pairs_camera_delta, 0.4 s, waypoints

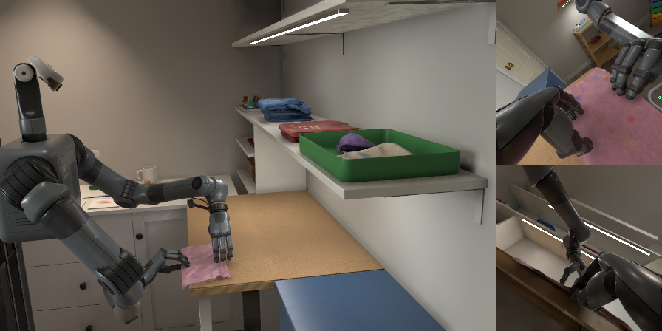R -212 316 1477, 87 17 45, 24 -97 -9, 0, tips 16 38 124, 24 50 125, 6 52 126, -13 49 122. L -100 293 1499, 4 98 21, -20 -20 96, 45, tips 17 -16 124, 26 -78 125, 6 -78 124, -15 -78 121. Base. Camera 1463, -4 -97 -22

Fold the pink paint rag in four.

R: position x=+0 y=+1 z=+1 rotation rx=+0.0 ry=-0.1 rz=+0.2 thumb thumb_x=+6 thumb_y=+33 thumb_z=-15 index index_x=-2 index_y=-20 index_z=-10 middle middle_x=+0 middle_y=-13 middle_z=-6 ring ring_x=+0 ring_y=-1 ring_z=+0 | L: position x=+0 y=+5 z=+1 grip=+1 thumb thumb_x=+0 thumb_y=+0 thumb_z=+0 index index_x=+0 index_y=+0 index_z=+0 middle middle_x=+0 middle_y=+0 middle_z=+0 ring ring_x=+0 ring_y=+0 ring_z=+0
